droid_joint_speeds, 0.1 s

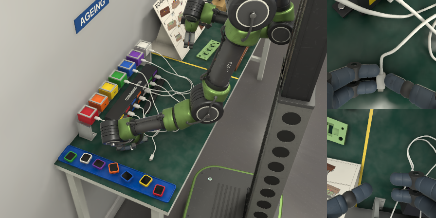R joints 1 -24 123 -39 -88 -100, 337 -290 157, 8 1 -100, -15 99 0, 22, tips 0 -20 130, 12 19 131, -12 19 131. L joints 15 7 65 30 -108 6, 444 208 5, 19 -36 -91, -86 -51 2, 7, tips 0 12 129, 12 -11 131, -12 -12 130. Torso joints 827. Base. Camera 36 1174 1292, 19 -67 -72, -96 -27 0

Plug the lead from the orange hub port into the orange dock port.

[0.00, 0.00, 0.00, 0.00, 0.00, 0.00, 0.83, 0.000, 0.000, 0.000, 0.000, 0.000, 0.000, 0.000, 0.000, 0.000, -0.06, -0.05, 0.26, -0.07, -0.18, 0.11, 1.00, 0.000, -0.017, -0.002, 0.000, 0.000, 0.000, 0.000, 0.000, 0.000, 0.000, 0.000, 0.000, 0.00]
